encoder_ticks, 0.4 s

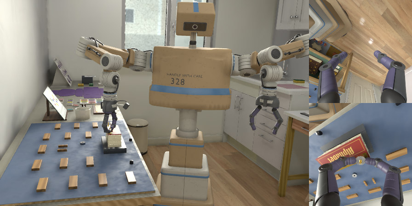R joints 114 50 -118 112 -75 9 159, 362 -343 96, 0 0 -100, 99 -15 0, 19, tips 0 -18 129, 0 18 130. L joints 126 46 -121 120 -74 18 40, 344 317 150, 0 0 -100, 50 86 0, 68, tips 0 43 146, 0 -42 147. Torso joints 490. Base. Camera 1571 -21 518, -97 -10 -22, -11 99 3
3341,2614,704,3325,1200,2151,3855,19,0,-18,129,0,18,130,3485,2574,671,3419,1205,2247,2502,68,0,43,146,0,-42,147,490,0,0,2048

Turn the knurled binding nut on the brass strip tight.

3334,2615,714,3324,1194,2149,3928,4,0,-14,128,0,12,128,3485,2574,671,3419,1205,2248,2502,68,0,42,146,0,-43,147,490,0,0,2048
